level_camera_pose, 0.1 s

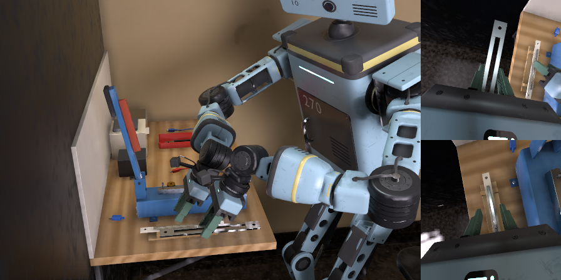R -98 739 1053, -51 86 -6, -13 0 99, 39. L -19 662 878, -50 87 -6, -12 0 99, 27. Base. Camera 811, 0 44 90, 100 1 0
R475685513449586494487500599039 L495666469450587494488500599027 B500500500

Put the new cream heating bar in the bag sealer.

R476686514 L495666470450587494488500599000
